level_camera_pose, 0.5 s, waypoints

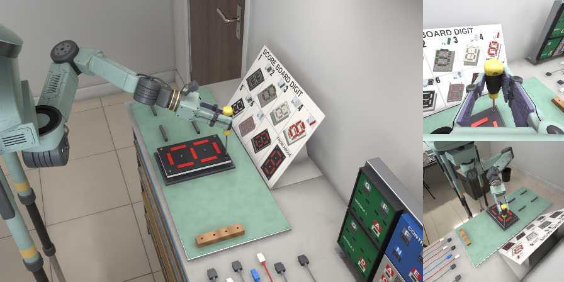R 42 897 1096, 93 36 -6, -6 0 -100, 33. Base. Camera 1115, 0 67 74, 100 0 0
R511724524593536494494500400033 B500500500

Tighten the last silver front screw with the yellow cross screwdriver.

R511725525585536462459500409024
